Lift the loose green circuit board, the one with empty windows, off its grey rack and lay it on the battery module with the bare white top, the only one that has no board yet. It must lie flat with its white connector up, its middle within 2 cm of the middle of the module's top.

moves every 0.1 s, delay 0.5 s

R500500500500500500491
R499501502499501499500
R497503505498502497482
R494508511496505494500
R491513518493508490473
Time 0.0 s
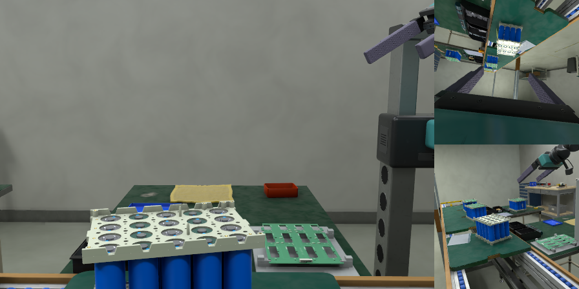C510 R574492440416550476526497403128e645466477

R489516523490510488500
R488517524490511487491
R489518524490511487500
R489519523491511487491
R489520524491511487500
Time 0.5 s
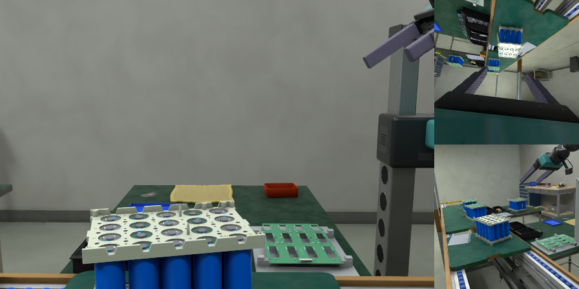C510 R572495445419555479518489402101e641465479

R489520523490510487491
R489521523490510487500
R489522523491511487491
R489523522491511487500
R489523522491511487491
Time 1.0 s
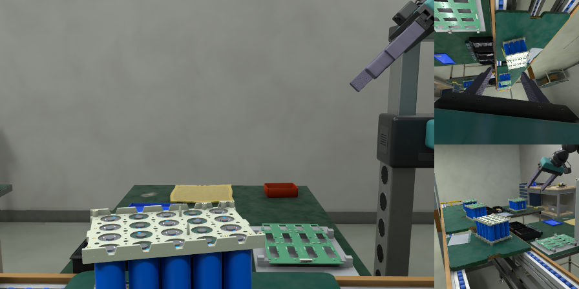C510 R566505457430569482494470405083e630465487

R489524522490510487500
R490525522490510487491
R490526522491511487500
R490526522491511488491
R489527522491510488500
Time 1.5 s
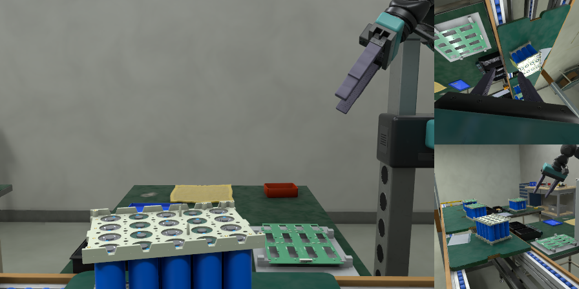C510 R560517469445581481468458415056e617468498

R489527522490510487493
R489528521490511487500
R489529521491511487500
R490530521491510487500
R489530521491510487500
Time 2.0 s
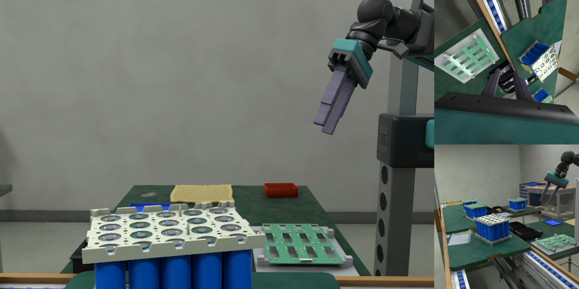C510 R555531481460588474443454432038e603475511

R489531521490511488500
R490532520490511488500
R491532518491510487500
R491533516491510487500
R492534514491511487500
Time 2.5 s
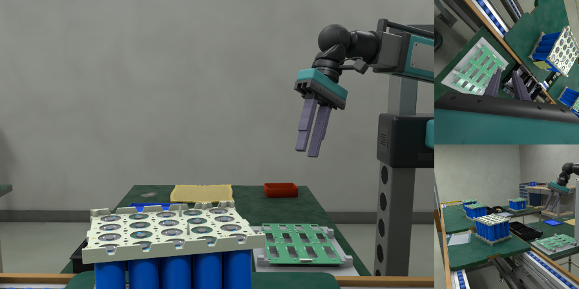C510 R549546492476590464421460453031e589487526

R494535512491511487500
R496535509491510487500
R497536507490510488500
R498535505491510488500
R498533502492510489500
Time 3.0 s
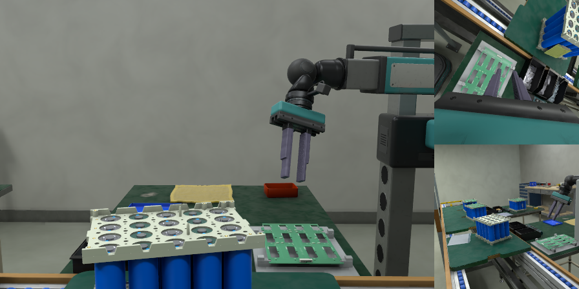C510 R544562501487587453407473474031e578499538

R499527501494508491500
R500518500496505494500
R500509500498502497500
hold
R500500500500500500500
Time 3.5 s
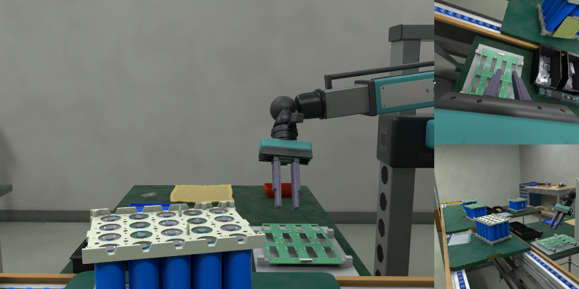C510 R542582505497579438400494497031e569523551

hold
hold
R498504502
R495510505
R493517507
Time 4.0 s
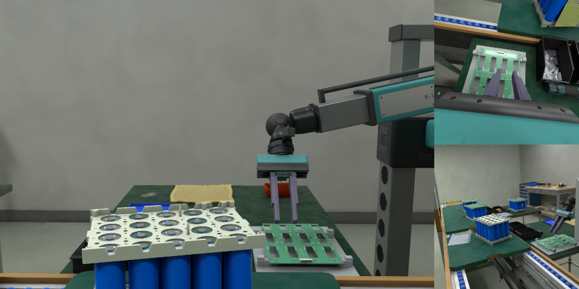C510 R542588505499576435400500502031e567529552

R493523507
R496523505
R498517502
R500511500
R500507500
R500504500
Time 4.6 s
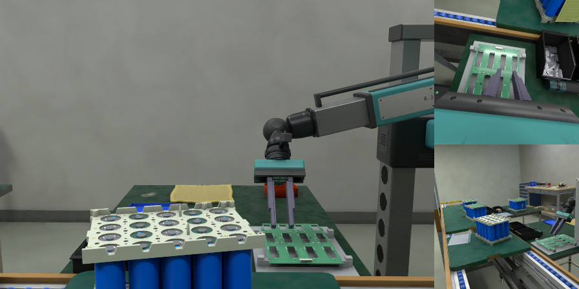C510 R540594508499576435400500502031e565535555

hold
R500500500500500500469
hold
hold
hold
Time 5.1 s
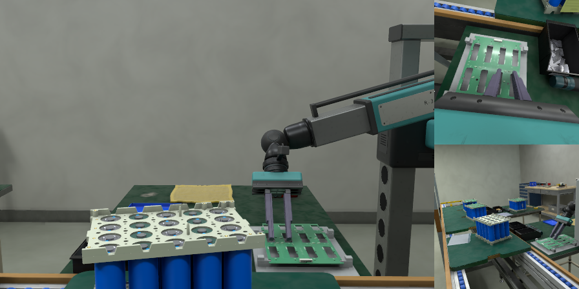C510 R539600508499576435400500502031e564540555

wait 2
R500494500
R500487500
R501474500
R500462499
R499453499500502500500
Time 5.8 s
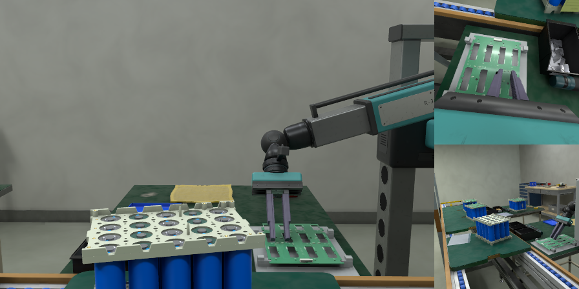C510 R539600508499576435400500502023e564540555

R498448498499504500500
R494446493499508500500
R488447487499512500500
R483452481500515500500
R479457476500517500500
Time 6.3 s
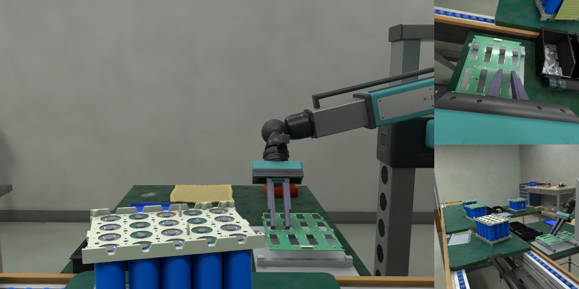C510 R539588508498576436400500502023e565527555

R475463469499519500500
R471469464499519500500
R469476460499518500500
R468481458499518500500
R468487457500519500500
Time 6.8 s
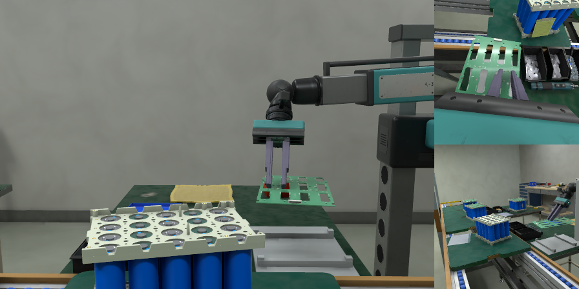C510 R533561502485577437402500522023e569505547

R468491456500519500500
R469496456499519500500
R469499456499519500500
R470500455500519500500
R470500455500518501500
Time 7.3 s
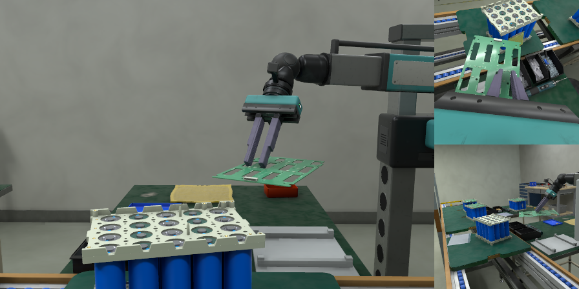C510 R519548484467576444414500551023e566496530

R471500455499518501500
R471500455499519500500
R471500454500519500500
R472499455500518500500
R474499458499516500500
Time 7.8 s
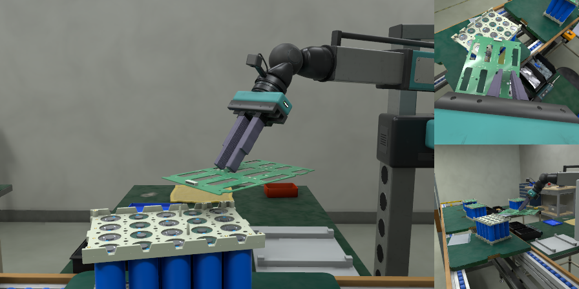C510 R501546459449577461439500579023e558494494

R477499463499513500500
R483500473499508500500
R490500483
R496499493
R499499498
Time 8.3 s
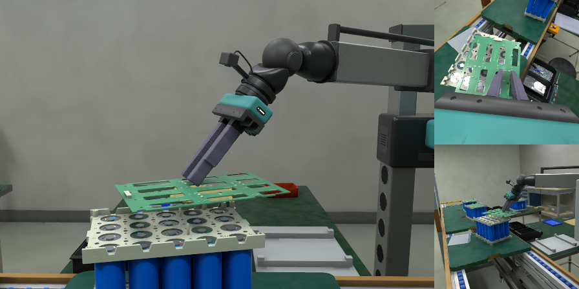C510 R486546435439576480468499595023e548494460

hold
hold
R500503499
R501507499
R501511499
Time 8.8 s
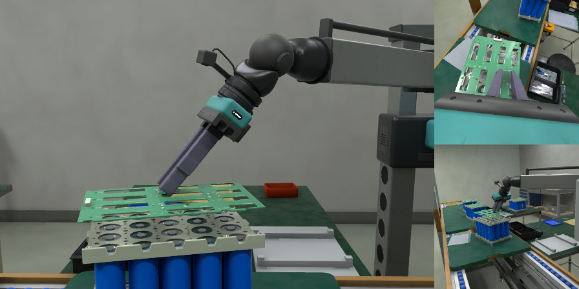C510 R479546425437576486478500598023e543494449

R501512499
R500511500
R500509500
R500508500
R500508500
R500508500
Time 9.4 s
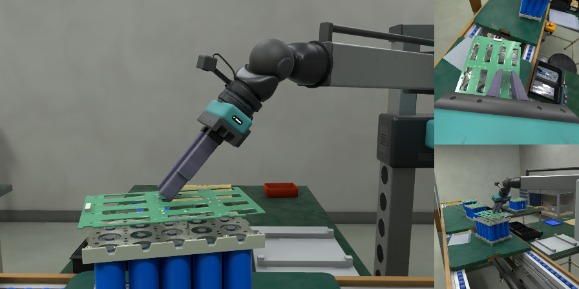C510 R479549424437576485478500598023e543497449

R500508500
R500505500
hold
hold
R501500500500500500510
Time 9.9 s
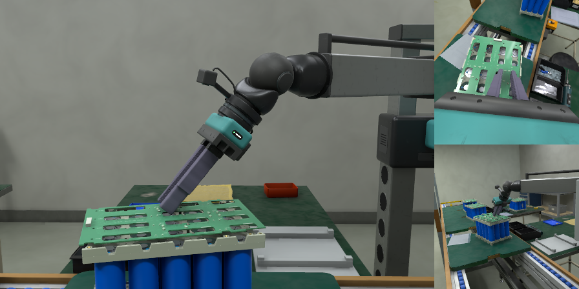C510 R479554424437576485478500598023e543502449

R500500500500500500508
R500500500
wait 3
R500499500
R500493500
R501485501
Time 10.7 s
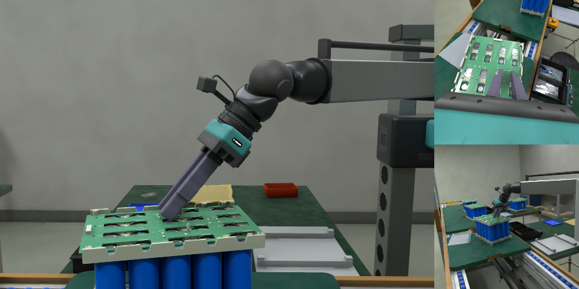C510 R479556424437576486478500598025e543503449

R506474504
R511465507500500500540
R516461511500500500540
R519463514500500500540
R517472513500500500540
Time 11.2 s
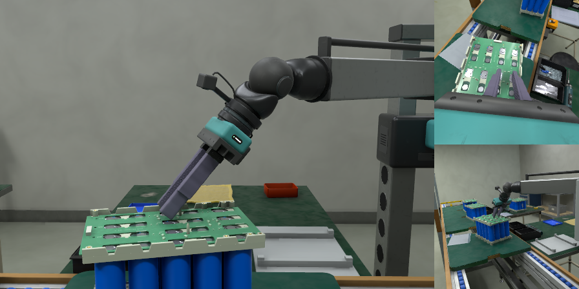C510 R479553424437576485478500598031e543500449

R512481509500500500525
R506492504
hold
hold
hold
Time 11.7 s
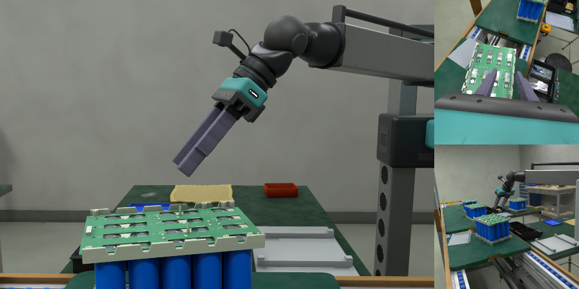C510 R487535430437576485478501597071e551485455

hold
hold
hold
hold
hold
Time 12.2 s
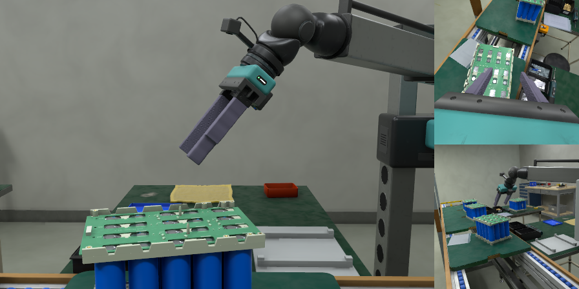C510 R489533431437576485478500598079e553483456

hold
hold
hold
hold
hold
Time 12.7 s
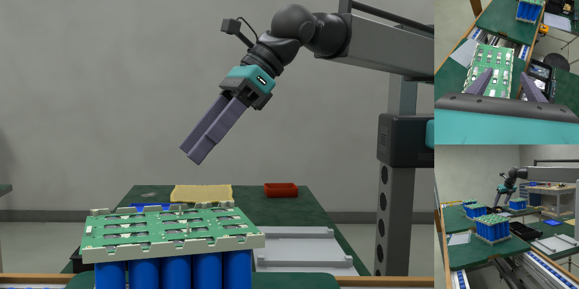C510 R489533431437576485478500598079e553483456

done
